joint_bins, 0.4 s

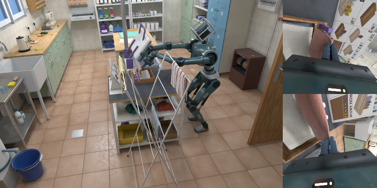R joints 85 23 -74 59 -128 63 128, 746 -189 178, 70 -1 -71, 71 0 70, 4. L joints 86 -3 -70 40 42 -65 -45, 745 16 182, 71 -1 -70, 70 1 71, 4. Torso joints 325. Base. Camera 1034 2109 1134, -11 -84 -52, -99 15 -4

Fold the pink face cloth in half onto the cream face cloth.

123 130 127 131 125 125 132 0 123 129 127 131 125 131 131 0 128 128 128 128
